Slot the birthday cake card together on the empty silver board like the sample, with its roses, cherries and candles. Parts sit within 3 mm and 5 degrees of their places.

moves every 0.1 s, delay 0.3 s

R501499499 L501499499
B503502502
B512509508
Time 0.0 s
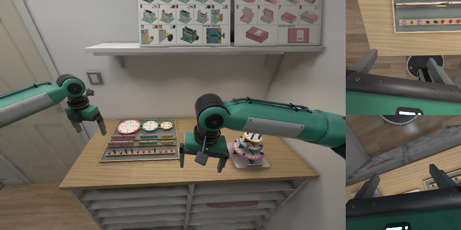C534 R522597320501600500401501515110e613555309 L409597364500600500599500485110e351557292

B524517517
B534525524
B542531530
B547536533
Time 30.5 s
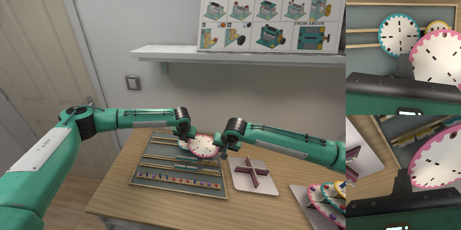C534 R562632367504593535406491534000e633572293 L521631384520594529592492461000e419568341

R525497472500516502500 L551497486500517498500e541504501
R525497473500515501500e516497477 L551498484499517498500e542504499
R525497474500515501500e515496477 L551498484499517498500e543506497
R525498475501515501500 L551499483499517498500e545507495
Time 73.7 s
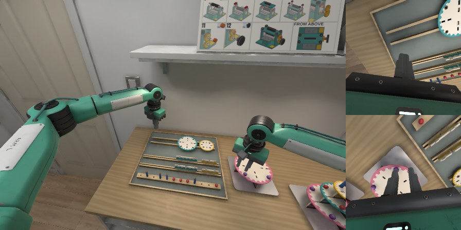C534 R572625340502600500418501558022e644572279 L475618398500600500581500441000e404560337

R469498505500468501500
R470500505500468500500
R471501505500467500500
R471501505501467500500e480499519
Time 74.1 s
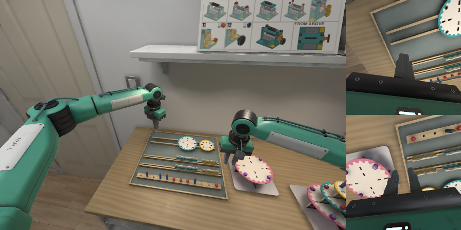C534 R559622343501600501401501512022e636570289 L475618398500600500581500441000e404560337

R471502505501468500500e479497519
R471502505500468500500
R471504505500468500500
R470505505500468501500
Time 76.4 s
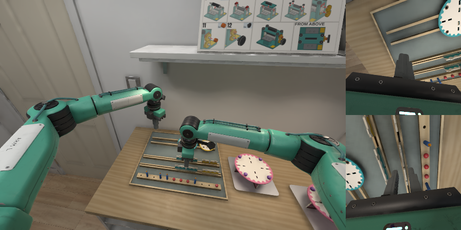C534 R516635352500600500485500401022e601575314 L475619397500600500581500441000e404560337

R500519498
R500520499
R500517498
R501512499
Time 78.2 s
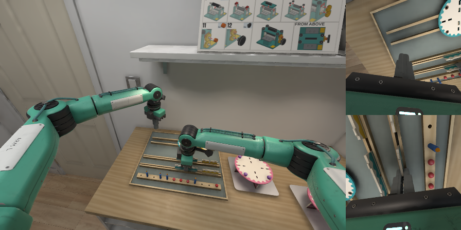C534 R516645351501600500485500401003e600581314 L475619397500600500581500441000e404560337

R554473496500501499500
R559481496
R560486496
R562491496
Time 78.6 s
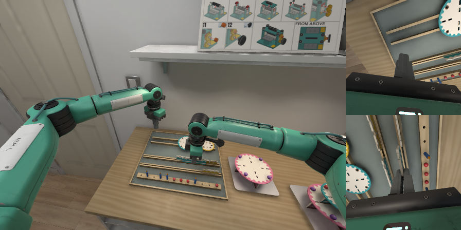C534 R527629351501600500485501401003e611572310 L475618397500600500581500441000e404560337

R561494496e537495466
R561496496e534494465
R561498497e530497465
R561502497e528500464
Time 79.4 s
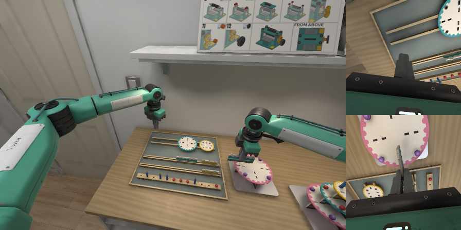C534 R579624348501600500485500401003e643568281 L475619398500600500581500441000e404560337

R504508499
R499505499
hold
R499500499
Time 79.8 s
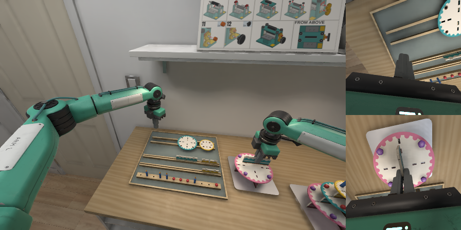C534 R594627348501600500485500401003e648568272 L475617398500600500581500441000e404560337

hold
hold
hold
hold
hold
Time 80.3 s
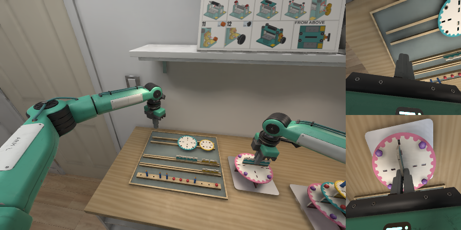C534 R594628348501600500485500401003e648568272 L475618398500600500581500441000e404560337

R498499499
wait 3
R499502498
R498504498
R498504498
R499503499
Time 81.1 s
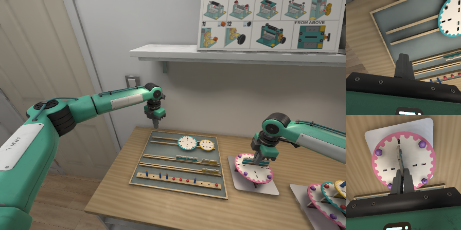C534 R594628348501600500485500401003e648568273 L475618398500600500581500441000e404560337

R499502500
R499502500500500501500
R499503499
R500503499
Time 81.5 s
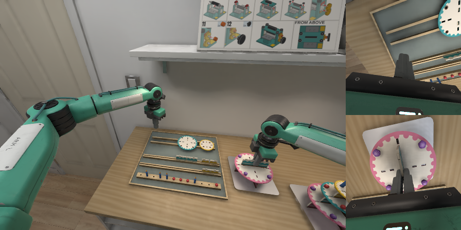C534 R594630347501600500485500401003e648569273 L475618398500600500581500441000e404560337

hold
hold
R499499499
hold
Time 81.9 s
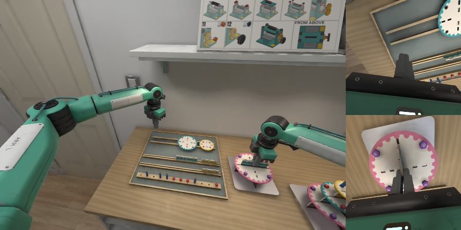C534 R594631348501600500485500401003e648570273 L475618398500600500581500441000e404560337

hold
hold
R500499499500500500517
hold
hold
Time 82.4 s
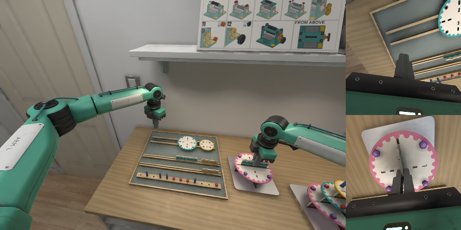C534 R593631348501600500485500401003e648570273 L475618398500600500581500441000e404560337

R499499499
R499494499
R498483499501500500500
R490474501
R469474506
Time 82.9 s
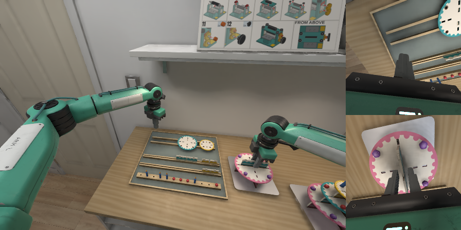C534 R594631348501600500484500401020e648570273 L475618398500600500581500441000e404560337

R450480510
R440488513e470495543
R437495513
R437499513
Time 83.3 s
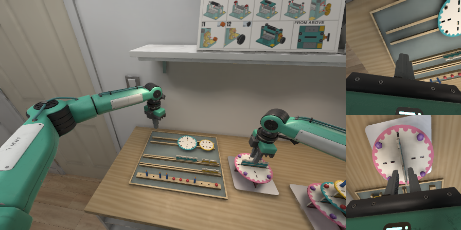C534 R588623349500600501484501401020e646567276 L475617398500600500581500441000e403560337

R437501512
R438504512
R438506512500499501500e454503535
R439509513
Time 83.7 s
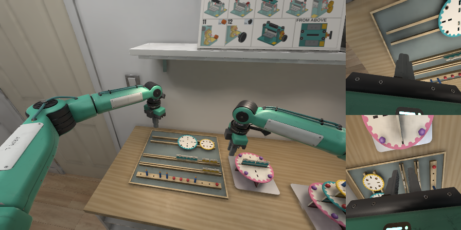C534 R562619355501600501484501401020e632565294 L475616398500600500581500441000e404559337

R440512513
R443517511
R451520509
R468522506e469511511
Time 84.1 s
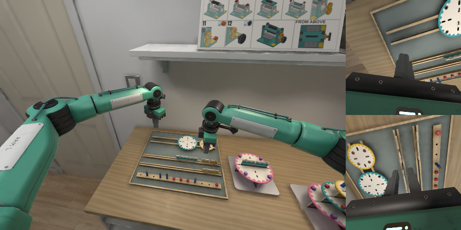C534 R535623361500600500485500401020e613568309 L475617397500600500581500441000e404560337

R484519503
R495510501
hold
hold
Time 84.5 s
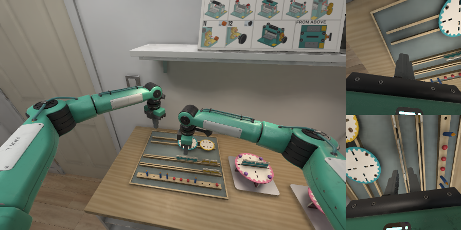C534 R515631365500600500485500401020e595573317 L475617397500600500581500441000e404560336

hold
hold
hold
R502499498
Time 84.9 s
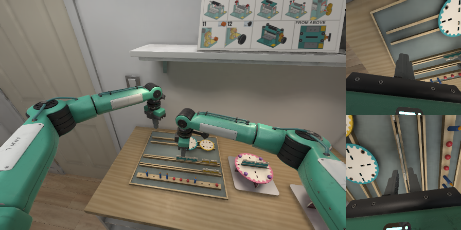C534 R513634366500600500485500401020e593574318 L475618397500600500581500441000e404560337

hold
R502499499
hold
hold
R501506498
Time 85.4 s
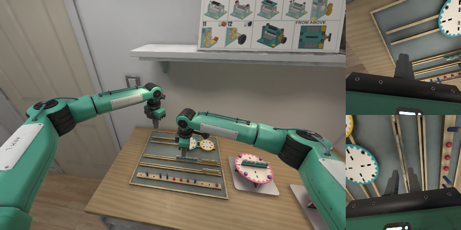C534 R514634365500600500485500401020e593574318 L475618397500600500581500441000e404560337

R501514498500500499500
R501519499e496508499
R500519499e494508500
R500516499e495508500
R501512498
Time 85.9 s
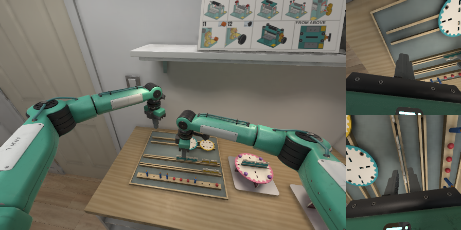C534 R514637365501600500485500401020e593576317 L475618397500600500581500441000e404560337

R501504499
R501501499
hold
R501499499500500500480
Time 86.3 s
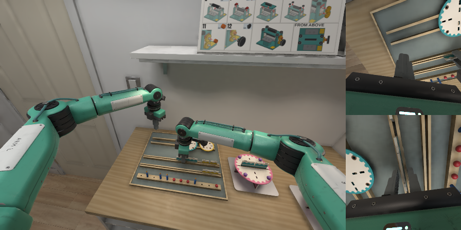C534 R514646365501600500485500401020e592580317 L475619397500600500581500441000e404560337

hold
hold
hold
hold
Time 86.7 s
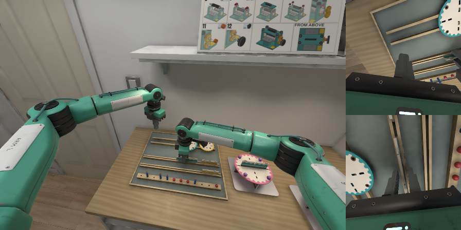C534 R514647366501600500485500401010e592580317 L475619397500600500581500441000e404560337

hold
R501486498500499500500
R504472498500496500500
R518461494500488500500
R534457489500478500500
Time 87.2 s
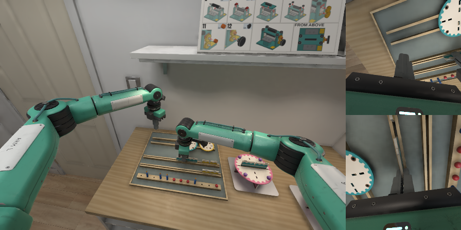C534 R514646365501600500485500401003e592580317 L475619397500600500581500441000e404560337

R548460486500471500500e544477483
R555469484499467500500e547480478
R557477484499466500500e548486473
R557482484500466500500e546491470
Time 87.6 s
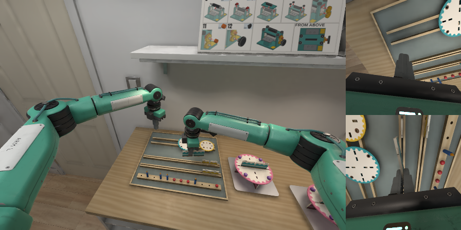C534 R524630363501600501509501400003e601573315 L475619397500600500581500441000e404560336

R556485484500466500500e543493468
R555487484500466499500e538494468
R557489483500466499500e537494465
R558491483499466500500e536498461
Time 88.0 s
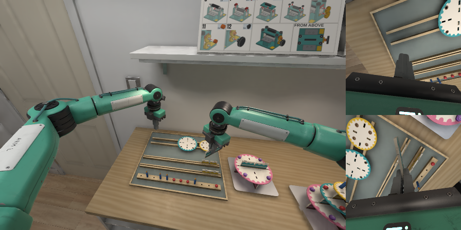C534 R548621356500600501556501417003e621566304 L475619397500600500581500441000e404560337

R561493483500467500500e534497459
R561496482500469499500
R551502484500476499500
R537507489500485500500
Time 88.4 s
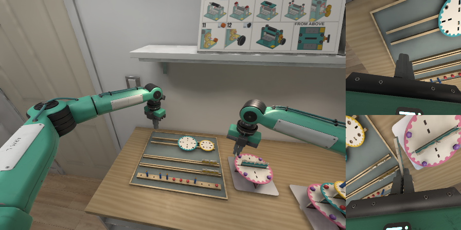C534 R573616349500600500589500455003e638564287 L475619397500600500581500441000e404561337

R520508495500493500500
R506507498
R499505499500499499500
R498503499
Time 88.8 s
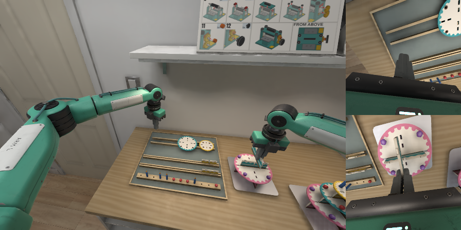C534 R593618344500600500599500483003e649564271 L475619398500600500581500441000e404560337

R499501499
hold
hold
hold
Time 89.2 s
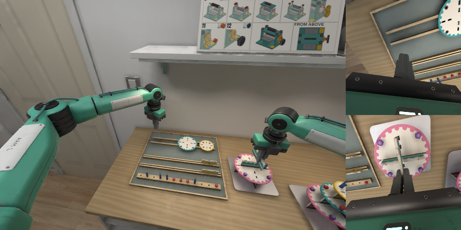C534 R593620344501600500599499485003e650565270 L475619398500600500581500441000e404560337

hold
hold
R498498499
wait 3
R499500499
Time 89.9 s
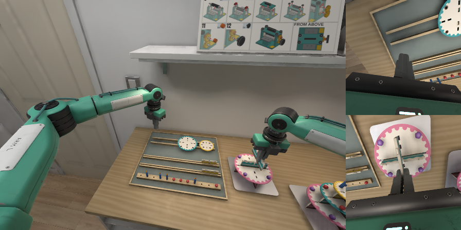C534 R593620344501600500599499485003e650565270 L475619398500600500581500441000e404560337

R499502498
R499503497
R500503498
R500503499
R500504499
R499505499
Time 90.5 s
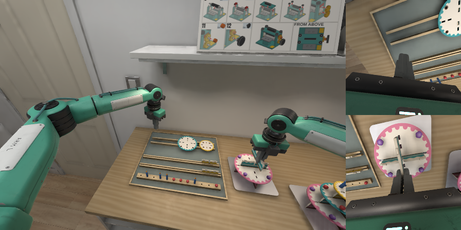C534 R593621344501600500599499485003e650565270 L475619398500600500581500441000e404560337

R499505499
R499505499
R499505499
R499504499
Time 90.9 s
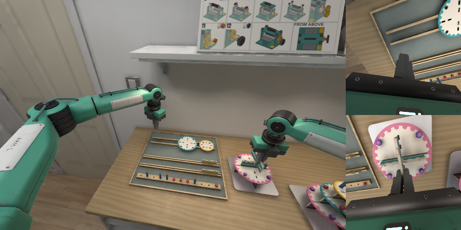C534 R593623343501600500599499485003e650566270 L475619398500600500581500441000e404560337

R499505499
R499505499
R499505499
R499505499
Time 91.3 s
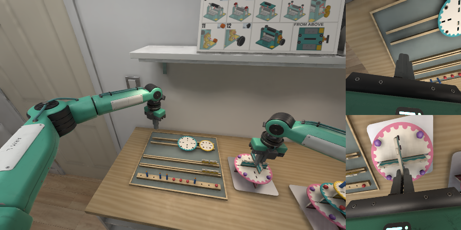C534 R593625344501600500599499485003e650567270 L475619398500600500581500441000e404560337

R499506499
R499506499
R499505499
R499505499
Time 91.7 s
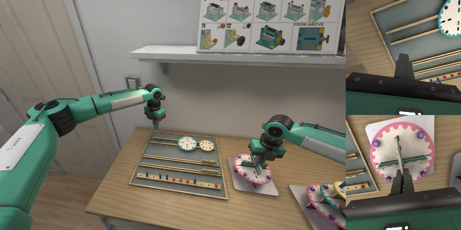C534 R593628344501600500599499485003e650568270 L475619398500600500581500441000e404560337

R499505499
R499504499
R500503499
R500503499
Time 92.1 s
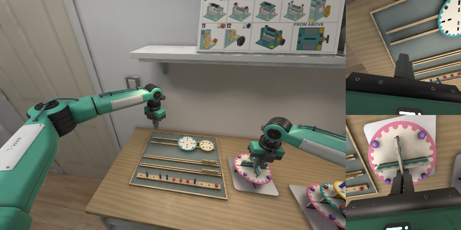C534 R593630344501600500599499485003e650569270 L475619398500600500581500441000e404560337

R500503499
R499503499
Re498497504
hold
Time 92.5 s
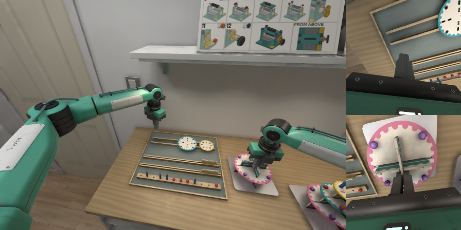C534 R593632344501600500599499485003e650570270 L475619398500600500581500441000e404560337

hold
hold
hold
R500499499
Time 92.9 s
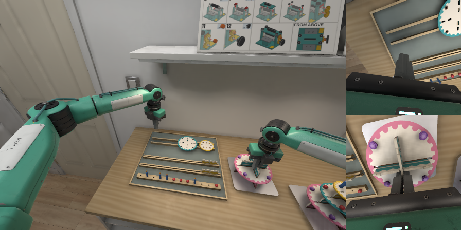C534 R593633344501600500599499485003e650569270 L475619398500600500581500441000e404560337

hold
hold
hold
R499499499500500500517
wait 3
R499494499 L504499501501500499500
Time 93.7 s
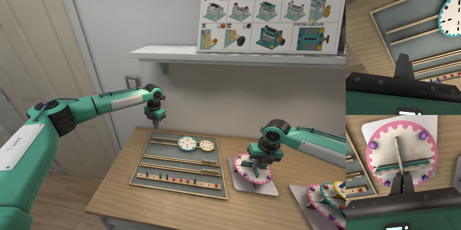C534 R593633344501600500599499485006e650569270 L475619398500600500581500441000e404560337

R499481500500501500500 L517497507503502497500
R492471505502503500500 L534497514505505494500
R475468516504508500500 L550502521508509490500
R458473527507512500480 L558513524510511486500e535518509
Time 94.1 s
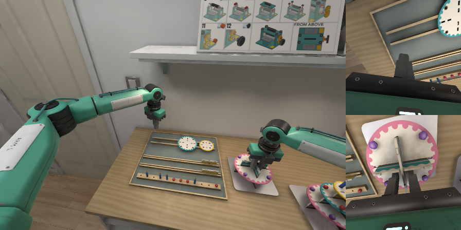C534 R593632343501600500599499485020e650568270 L476619398501600500581500441000e404560337

R448484534508516500500 L556526524510512484500e532525506
R443494537509518500500 L545532519509510485500e526528504
R443502537510518499500 L526533510506507490500
R443506536511519498500e456502545 L511526503504504494500
